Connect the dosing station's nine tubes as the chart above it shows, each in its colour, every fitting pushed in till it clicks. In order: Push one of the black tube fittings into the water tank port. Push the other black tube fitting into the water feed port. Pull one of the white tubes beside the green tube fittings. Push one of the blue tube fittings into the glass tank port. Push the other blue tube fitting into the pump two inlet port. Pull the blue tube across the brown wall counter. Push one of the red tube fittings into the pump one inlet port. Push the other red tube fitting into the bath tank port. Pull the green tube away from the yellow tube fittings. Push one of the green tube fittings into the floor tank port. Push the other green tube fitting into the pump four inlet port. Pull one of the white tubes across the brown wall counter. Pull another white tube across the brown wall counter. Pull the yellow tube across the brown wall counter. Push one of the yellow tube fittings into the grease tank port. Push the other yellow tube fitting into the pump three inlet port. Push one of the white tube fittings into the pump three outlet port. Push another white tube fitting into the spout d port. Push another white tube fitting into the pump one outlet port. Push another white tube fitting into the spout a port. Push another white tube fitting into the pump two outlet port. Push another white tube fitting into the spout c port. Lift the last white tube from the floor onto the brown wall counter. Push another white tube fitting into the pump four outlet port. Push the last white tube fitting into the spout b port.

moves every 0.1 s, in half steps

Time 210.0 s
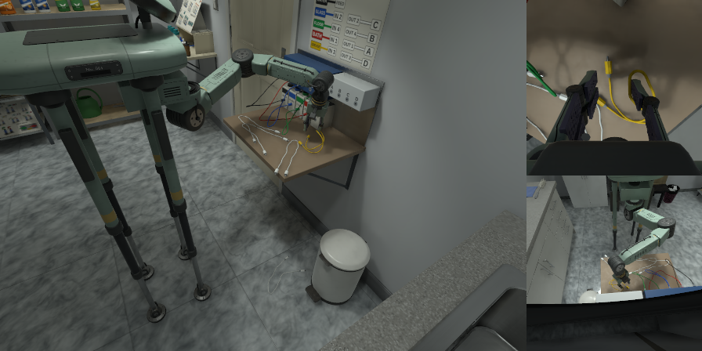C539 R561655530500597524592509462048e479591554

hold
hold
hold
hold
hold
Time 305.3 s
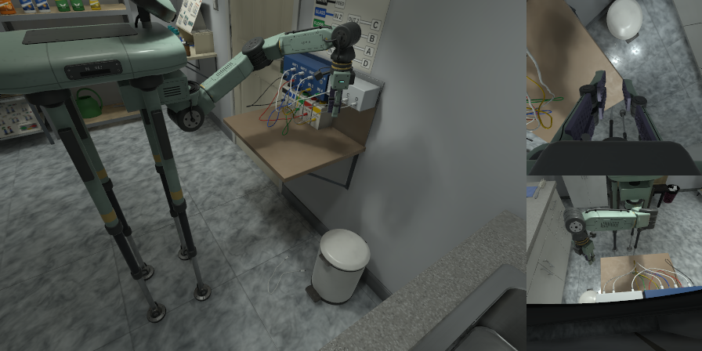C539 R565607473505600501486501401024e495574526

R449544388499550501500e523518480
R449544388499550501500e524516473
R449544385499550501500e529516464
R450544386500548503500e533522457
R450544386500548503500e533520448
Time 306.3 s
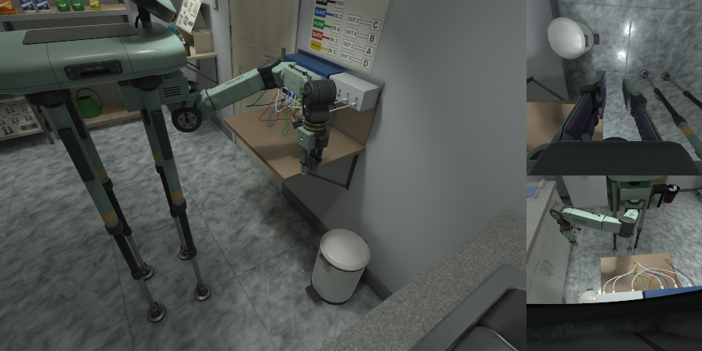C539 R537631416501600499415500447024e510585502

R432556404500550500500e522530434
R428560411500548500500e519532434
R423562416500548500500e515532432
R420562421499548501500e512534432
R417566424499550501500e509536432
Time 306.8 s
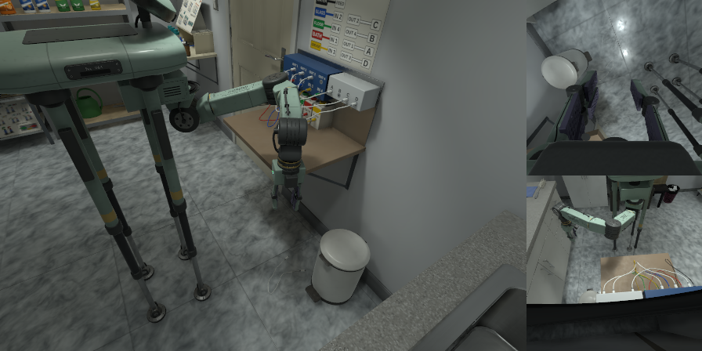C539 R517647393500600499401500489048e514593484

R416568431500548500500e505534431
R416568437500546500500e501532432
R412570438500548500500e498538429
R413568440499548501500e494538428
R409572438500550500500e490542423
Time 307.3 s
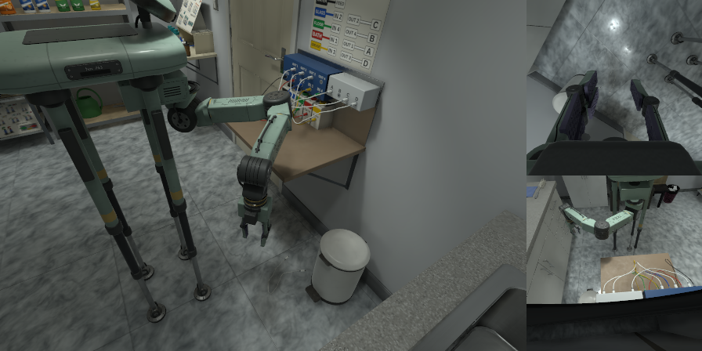C539 R495665376500600500405500533048e514602465

R409572438500550500500e484542421
R410570439500548500500e478542421
R413568442500546500500e471538419
R419564445500544500500e467534423
R428558450499540501500e468532436
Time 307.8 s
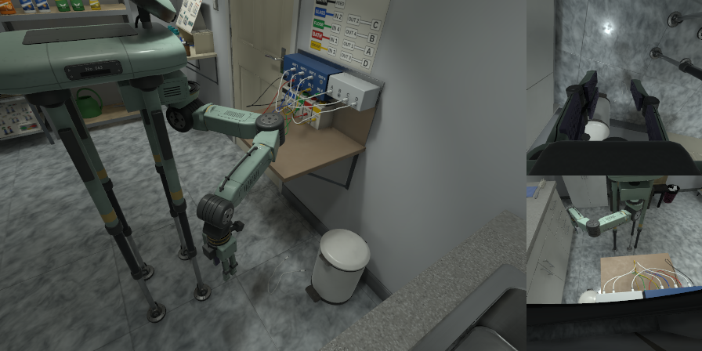C539 R474682363500600501425499567048e507612443

R441546460499530501500
R464528474499520499500
R482514487
hold
R500500500499500501500
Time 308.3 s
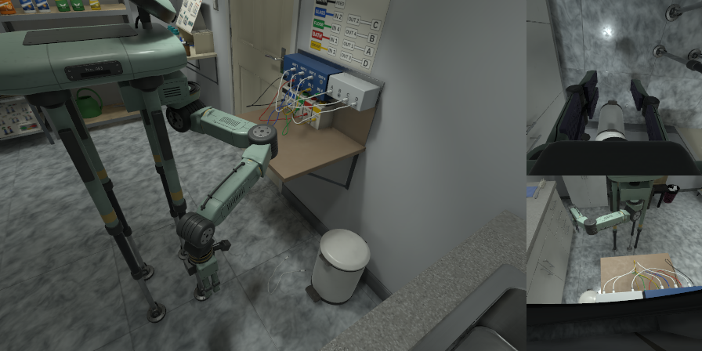C539 R462690355500600501441499580048e502617434

hold
hold
hold
R503504500
R501510501
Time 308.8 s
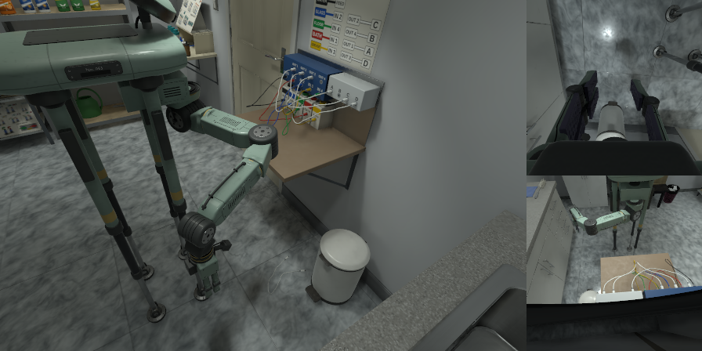C539 R463690355500600500441499581048e502617435

R500516500e500514500
R500522500e500524500
R500530500e500532500
R500536500e500534500
R500542500e499538499
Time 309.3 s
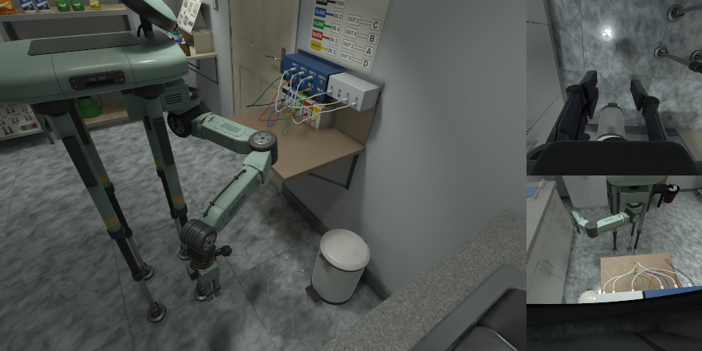C539 R463698355500600501441499581048e502623435

R500548500e500546500
R500550500e500550500
R500550500e500548500
R500544500e500544500
R500544500e500544500
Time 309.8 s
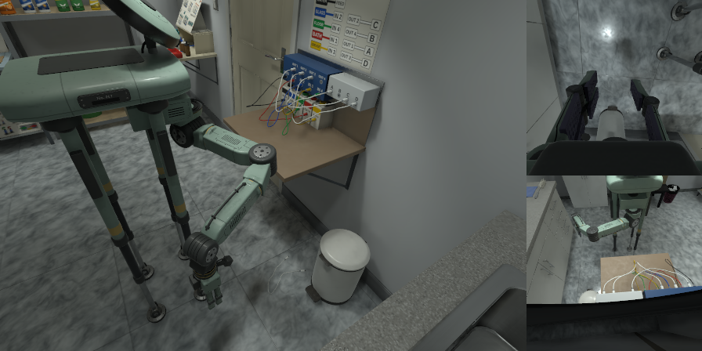C539 R463711355500600501441499581048e502635435

R500546500e500546500
R500546500e500546500
R500542500e500544500
R500544500e500546500
R500546500e500546500
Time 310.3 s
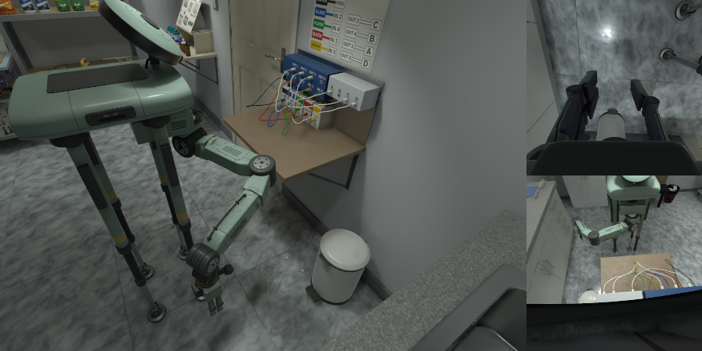C539 R463723355500600501441499581048e502647435

R500548500e500546500
R500544500e500544500
R500542500e500542500
R500540500e500540500
R500542500e500542500
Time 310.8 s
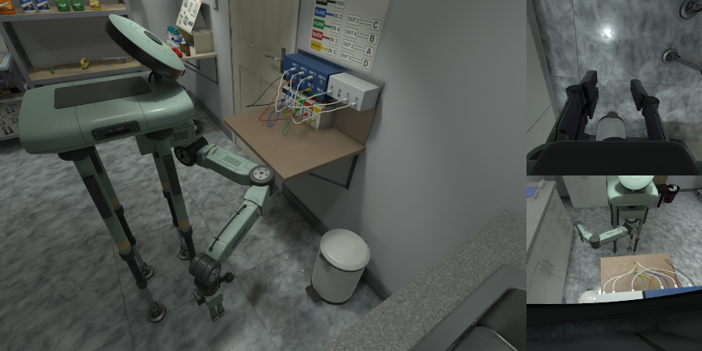C539 R463733355500600501441499581048e502659435

R500540500e500540500
R500536500e500538500
R500538500e500538500
R500540500e500540500
R500538500e500540500
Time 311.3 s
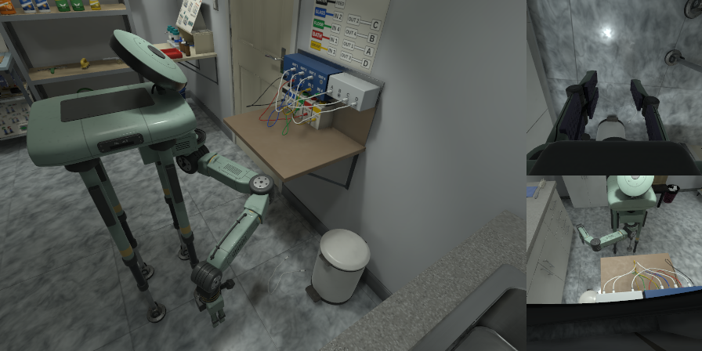C539 R463744355500600501441499581048e502669435

R500538500e500538500
R500536500e500536500
R500534500e499532499
R500538500e500538500
R500546500e500546500
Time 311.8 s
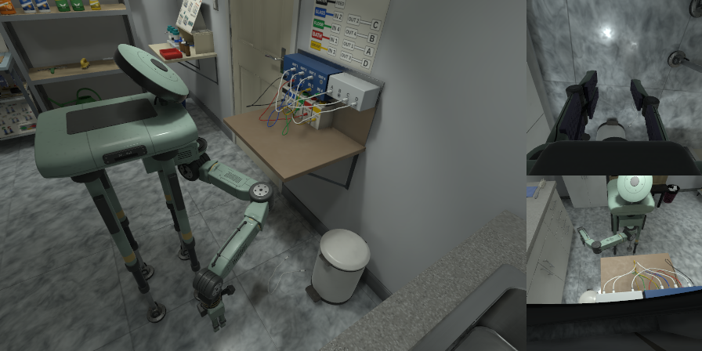C539 R463754355500600501441499581048e502679435

R500542500e500544500
R500546500e500546500
R500546500e500546500
R500546500e500546500
R500544500e500544500
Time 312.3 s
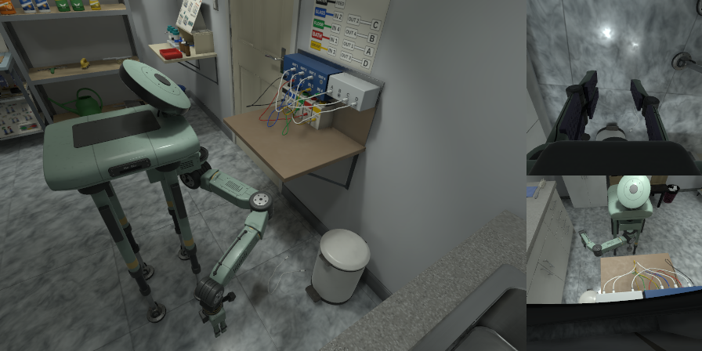C539 R463766355500600501441499581048e502691435

R500540500e500542500
R500542500e500542500
R500544500e500544500
R500544500e500542500
R500538500e500538500
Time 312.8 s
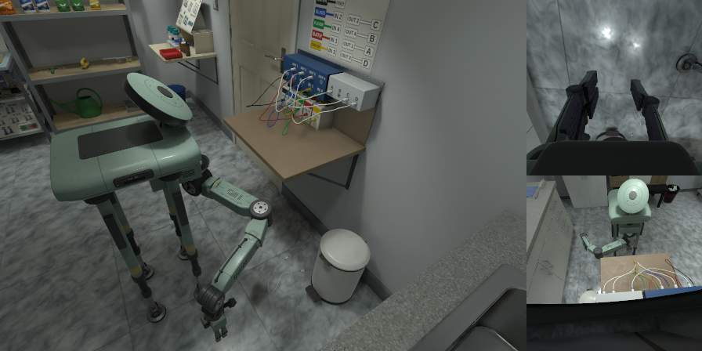C539 R463777355500600501441499581048e502702435

R500534500e500534500
R500532500e499532499
R500536500e500538500
R500538500e500542500
R500534500e500538500
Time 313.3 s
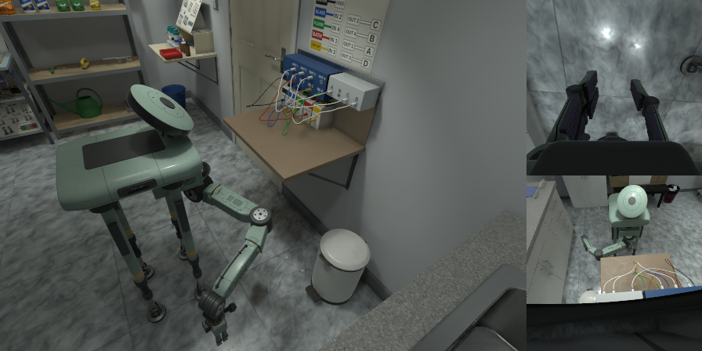C539 R463786355500600501441499581048e502711435

R500528500e500530500
R500520500e500522500
R500514500
Re500506500
hold
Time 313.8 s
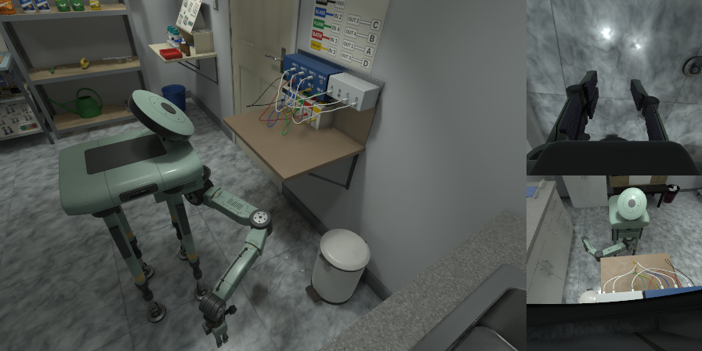C539 R463790355500600500441499581048e502716435

hold
hold
R508516511500504500500
R518534521500510500500
R529556536500516500500
R536570546500520500500e524530541
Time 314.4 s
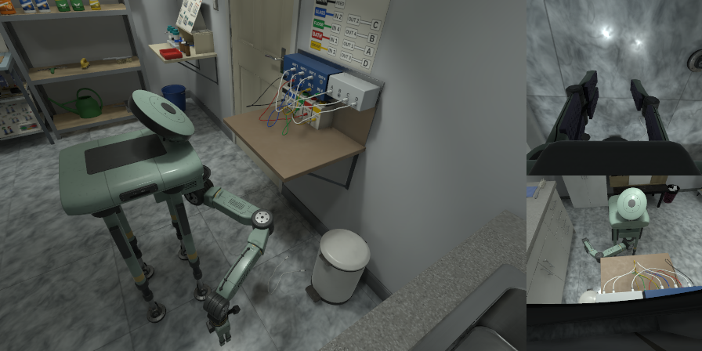C539 R466796359500600500446500584048e505720439

R543584559500524500500e528534554
R549586561500526500500e528534560
R550584566500526500500e526532564
R549578570500526500500e523526564
R554574578500528500500e523522572
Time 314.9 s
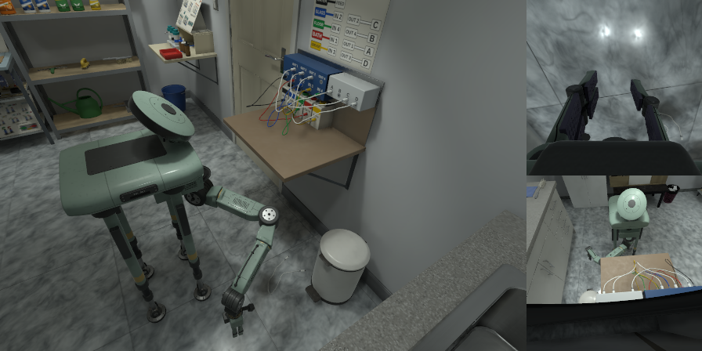C539 R478818375500600501466500594048e512728454

R556568583500528500500e522520579
R557558584500526500500e519512579
R555550588500526500500e516506582
R558540594500526500500e513500588
R560534598500526500500e509496589
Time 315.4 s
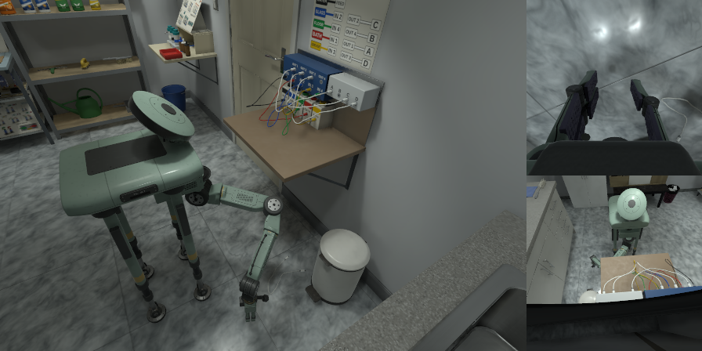C539 R493832398500600500491500600048e517731475

R558528597500526500500e505490585
R560526598500526500500e502482585
R560524601500526500500
R558522600501526499500
R555522594501524499500
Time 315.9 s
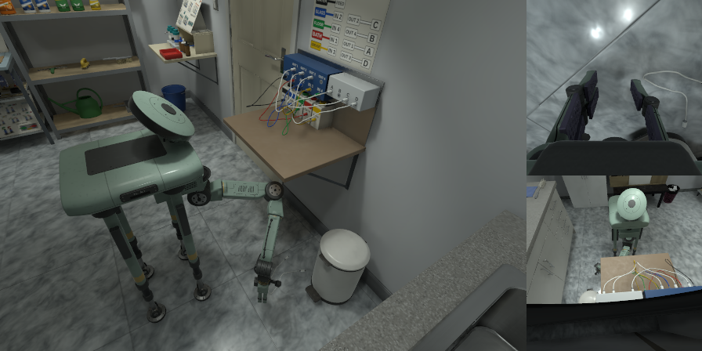C539 R509839424500600500515500599048e517727498

R551520584500522500500e489484561
R539516566500518500500e492484538
R529510547500512500500e494486528
R512506521501506501500e497496514
Re499502504
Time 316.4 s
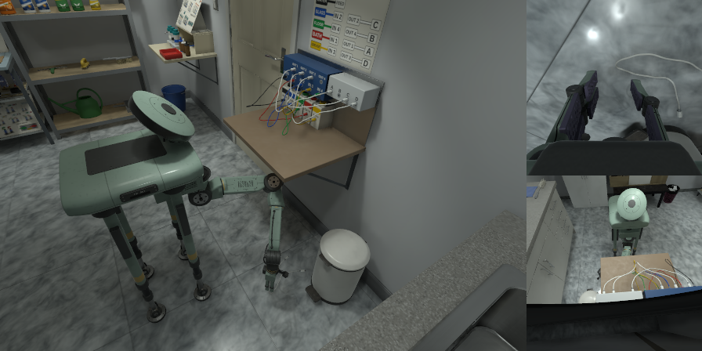C539 R518843439500600500528500596048e515724509

hold
hold
R500500500
hold
R500506500500500500488
R499520501
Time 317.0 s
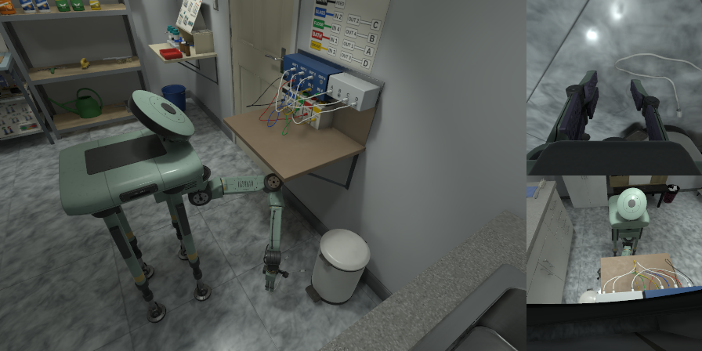C539 R518843439500600500528500596048e515725509

R497538503500498500500
R496550504e491554508
R494552503499498499500e487560515
R496540504e490544507
R497526503
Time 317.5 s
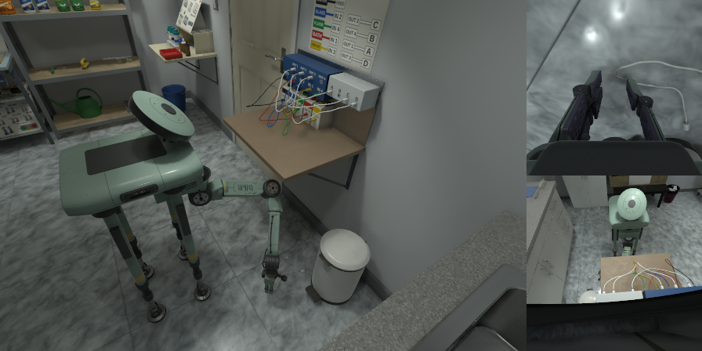C539 R517854440500600500527500596036e513736510

hold
R500502500
hold
hold
R500514500500500500484
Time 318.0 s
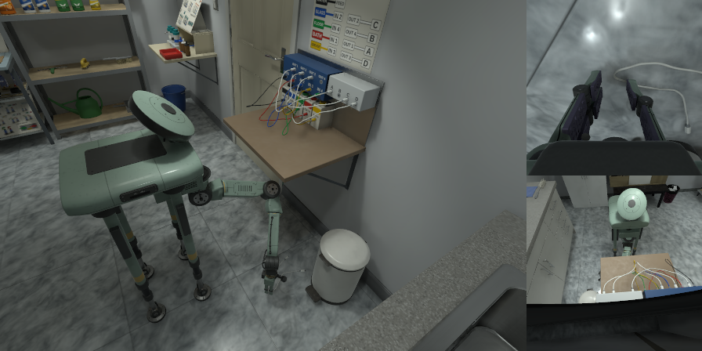C539 R517856440500600500527500596036e513737510

R500528500
R500536500
R500536500e490538498
R500536500e483548508
R499536501e484546504
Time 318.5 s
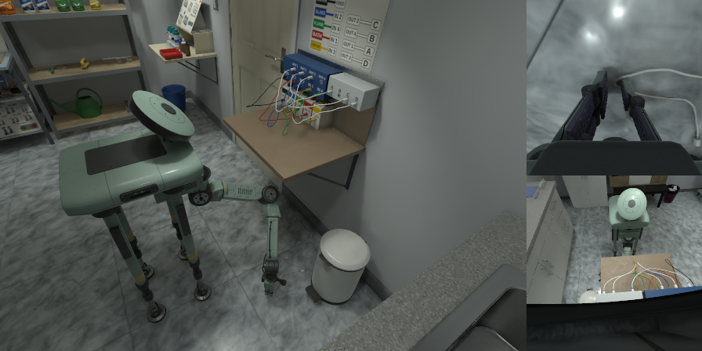C539 R517865440500600500527500596020e511746509

R501534501
R500530500
R500518500
hold
hold
R500504500500500500490
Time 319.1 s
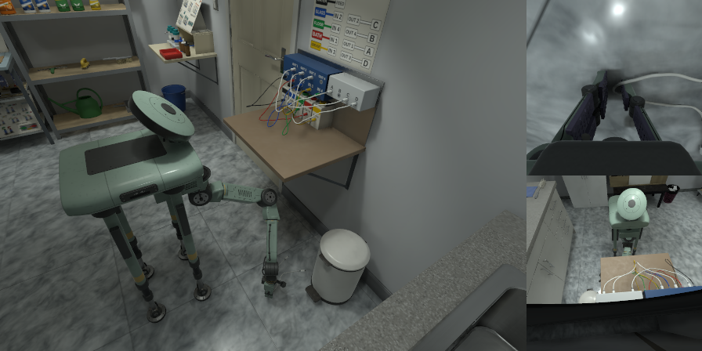C539 R517870440500600500527500596020e509750509

R500504500500500500490
R500504500500500500490
R500504500500500500482
hold
hold
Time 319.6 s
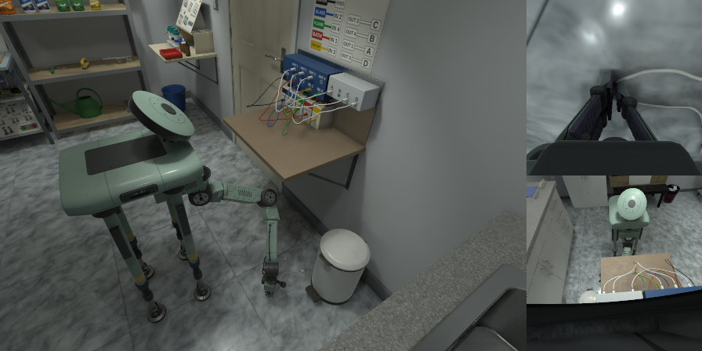C539 R517870440500600500527500596003e509751509

hold
hold
hold
hold
R499498499
R497492497
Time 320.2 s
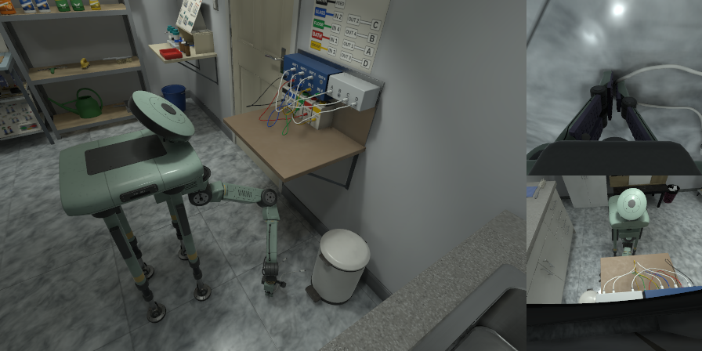C539 R517870440500600500527500596003e509751509

R499484493
R497474489
R492466483
R489460477500498500500
R486452469500496500500
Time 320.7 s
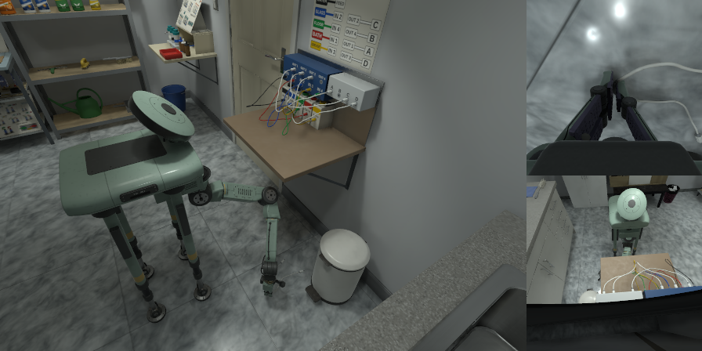C539 R515861436500600500526500597003e510747509

R482448462501494501500
R475444452501492501500e514476472
R468440442500490500500
R464438434500486500500
R460440427500484500500
